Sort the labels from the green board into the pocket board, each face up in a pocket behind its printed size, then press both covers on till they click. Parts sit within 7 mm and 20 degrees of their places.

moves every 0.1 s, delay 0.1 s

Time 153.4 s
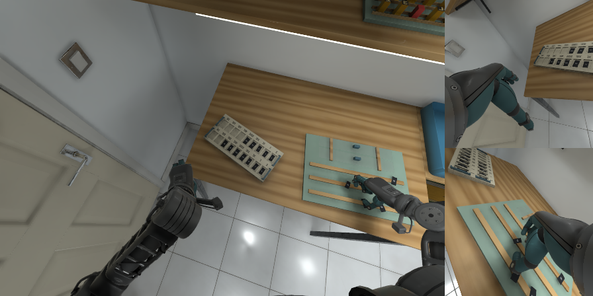C566 R626673276500600501478499598029t516516607i516577607m507543574r490540566e598618172 L469643283500600501526501403096t515512623i521394624m504394625r487393622e414641209 E485566

R517516489499507500500
R508513495500503500500
R503507499
hold
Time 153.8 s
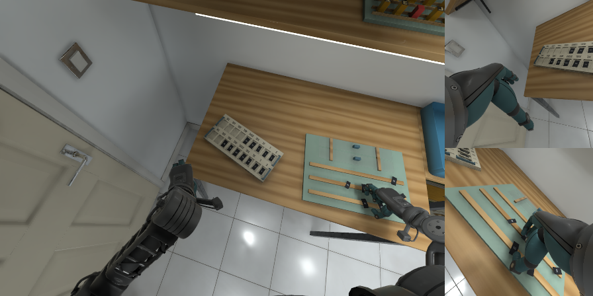C566 R635679270500600500490500600029t516516607i516577607m507543574r490540566e595619170 L469643284500600501526501403096t515512623i521394624m504394625r487393622e414641209 E485566

R500500501
hold
R499501500500501500500
R500507499500503500500
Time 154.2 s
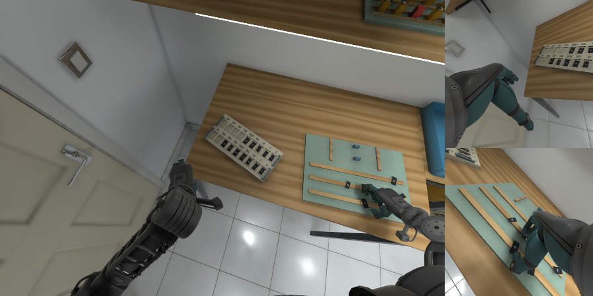C566 R635680271500600500490500600029t516516607i516577607m507543574r490540566e595619171 L469643284500600501526501403096t515512623i521394624m504394625r487393622e414641209 E485566

R501513498499505500500
R502514499
R501511500500502500500
R501506500
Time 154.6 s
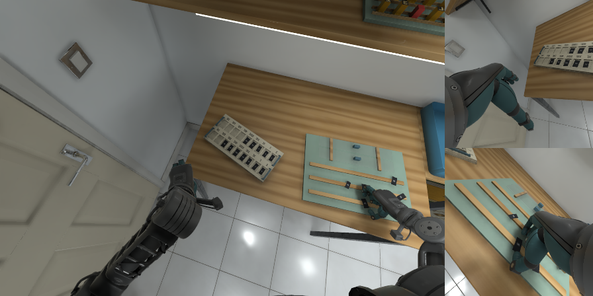C566 R635684270500600499495501600029t516516607i516577607m507543574r490540566e594621171 L469643283500600501526501403096t515512623i521394624m504394625r487393622e414641209 E485566

hold
R500500500
hold
Rt501505499i500495500
hold
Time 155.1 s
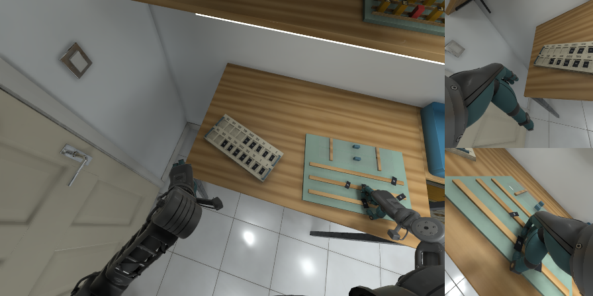C566 R635686270500600499496501600029t516516607i516577607m507543574r490540566e593621172 L469643284500600501526501403096t515512623i521394624m504394625r487393622e414641209 E485566

Rt501505500i501495500
Ri500495500
Rt500502500i500495500
Ri500495500
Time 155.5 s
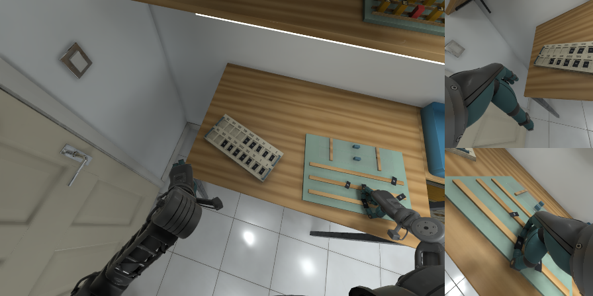C566 R635686270500600499496501600020t517522606i517571607m507543574r490540566e593621172 L469643283500600501526501403096t515512623i521394624m504394625r487393622e414641209 E485566

Rt500501500i500498500
Ri500498499m500500499
Rt500504499i500496498m500500497r500500498
Ri501496498r500500497
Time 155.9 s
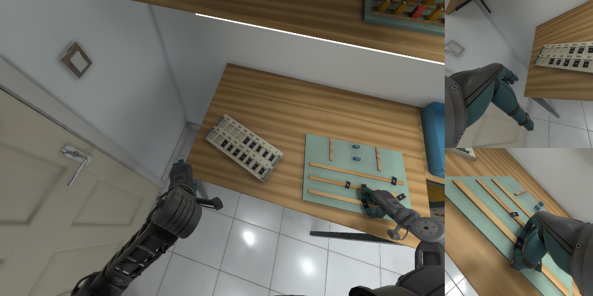C566 R635686270500600499496501600019t517522607i517569608m507543574r490540566e593621171 L469643283500600501526501403096t515512623i521394624m504394625r487393622e414641209 E485566

Rt500505498i501494498m500500497
Rm500500497r500500497
Rm500500497r500500497
Rm500500497
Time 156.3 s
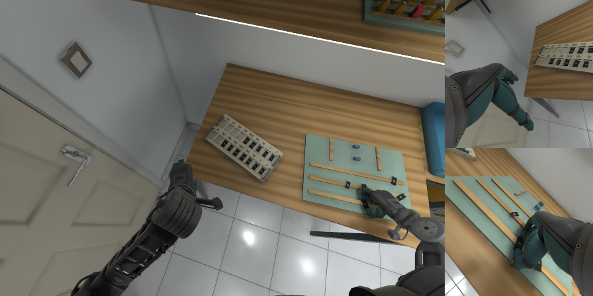C566 R635686270500600499496501600018t517523607i517569608m507543570r490540562e593621171 L469643283500600501526501403096t515512623i521394624m504394625r487393622e414641209 E485566

Rm500500497r500500497
R500499500
R500495500m500500497r500501497
R499488501
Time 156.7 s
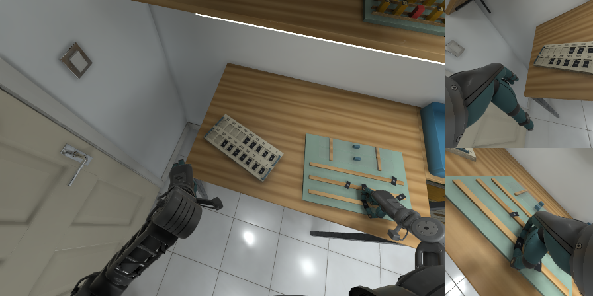C566 R635686270500600499496501600018t517523607i517569608m507543566r490540558e593621171 L469643284500600501526501403096t515512623i521394624m504394625r487393622e414641209 E485566

R494480503500497500500
R486475506500493500500m500501498r500501499
R472475514500486500500
R458478521500480500500
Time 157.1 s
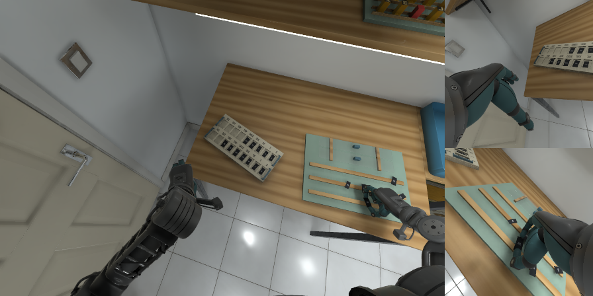C566 R632678271500600499491501600018t517523607i517569608m507544564r490541557e595619170 L469643283500600501526501403096t515512623i521394624m504394625r487393622e414641209 E485566

R448486526500475500500m500501499r499502499
R443494528500473500500
R441498529500472500500
R441499528500472500500
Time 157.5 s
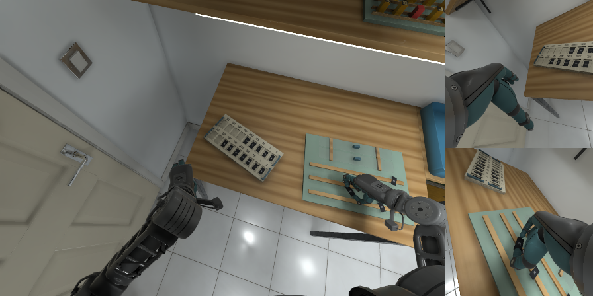C566 R609672283501600499453501589019t517523607i517569608m507545562r489543555e606619178 L469643283500600501526501403096t515512623i521394624m504394625r487393622e414641209 E485566

R442500528500472501500e522511541
R442500529500472501500
R442500529500472501500
R442499528500472500500
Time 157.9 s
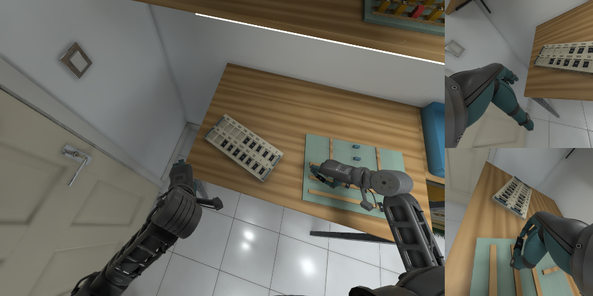C566 R586672294501600500425501566019t517523607i517569608m507545562r489544555e613622193 L469643283500600501526501403096t515512623i521394624m504394625r487393622e414641209 E485566

R442500528500472500500
R442500529500472501500e500511569
R442499529500472501500e488513570
R442499529500472501500e478512569
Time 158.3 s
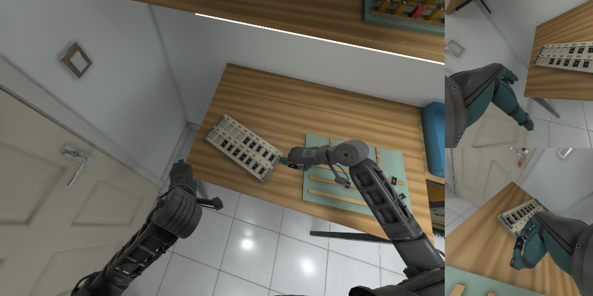C566 R559672309501600500403501524019t517523607i517569608m507545562r489544555e616627228 L469644284499600501526501403096t515512623i521394624m504394625r487393622e414641209 E485566

R442500529500472501500e467511568
R441500529501472500500e457509565
R440499529501472500500
R441499530500472501500
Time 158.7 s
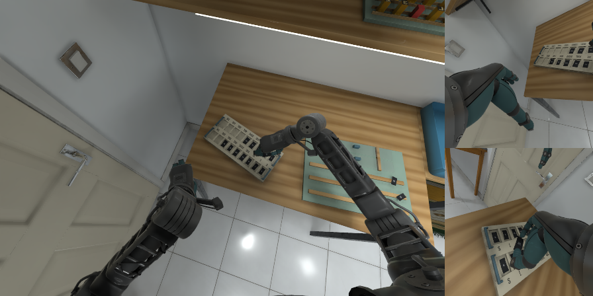C566 R537672319501600500401501487019t517523607i517569608m507545562r489544555e604631250 L469643284499600501526501403096t515512623i521394624m504394625r487393622e414641209 E485566

R441499530500473501500
R442499530501473500500
R447503527501475500500
R453507525501478500500
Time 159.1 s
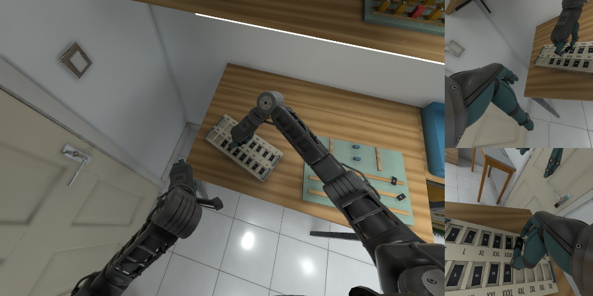C566 R508673334500600500417500444019t517523607i517569608m507545562r489544555e572624280 L469643283499600501526501403096t515512623i521394624m504394625r487393622e414641209 E485566

R462512520500482500500
R469516516500485500500
R480517511501490500500
R491515506501495499500
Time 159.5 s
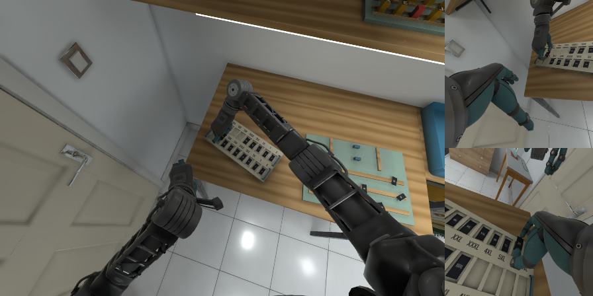C566 R494677341500600499433499426019t517523607i517569608m507545562r489544555e553614288 L469643284499600501526501403096t515512623i521394624m504394625r487393622e414641209 E485566

R499510502
hold
R500501500
hold
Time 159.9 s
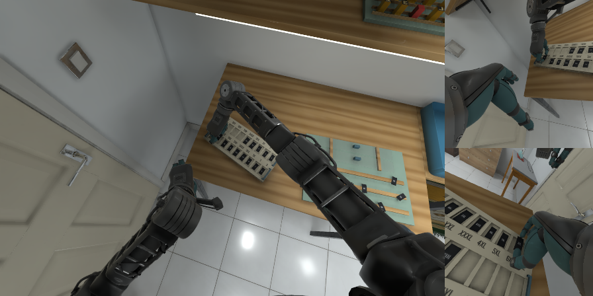C566 R491681342501600500437500423019t517523607i517569608m507545562r489544555e545610290 L469643284500600501526501403096t515512623i521394624m504394625r487393622e414641209 E485566

R500501500
R500504500500501500500
R500508499500502501500
R500510498499502501500
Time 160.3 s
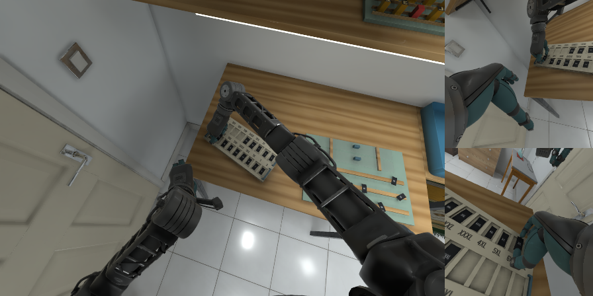C566 R491682342501600500436500423019t517523607i517569608m507545562r489544555e545610290 L469643284500600501526501403096t515512623i521394624m504394625r487393622e414641209 E485566

R500509498
R499505500
hold
hold
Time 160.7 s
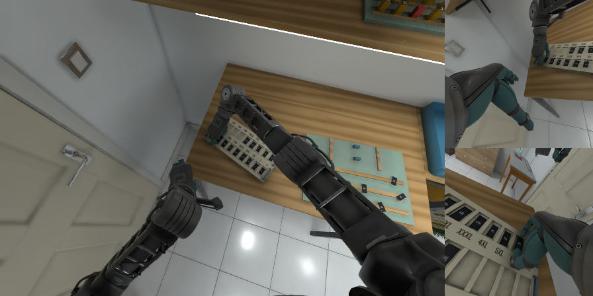C566 R491685342500600499435499424019t517523607i517569608m507545562r489544555e543609290 L469643283500600501526501403096t515512623i521394624m504394625r487393622e414641209 E485566

hold
R500500500t500503499i501496499
R500499500t500501500i500499500
R500498500t500498500i500502500
R500496500t499496500i499504500
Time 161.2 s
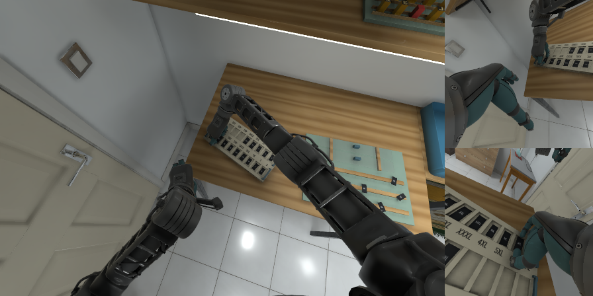C566 R491685342500600499435499424019t517523607i517569608m507545562r489544555e544610290 L469643284500600501526501403096t515512623i521394624m504394625r487393622e414641209 E485566

R500493500t499494500i499507500m500500501r500499501
R501489499500501500500t499496500m500499505r500499505
R507483497500505500500m500498507
R515478493500510500500m500498507r501499505
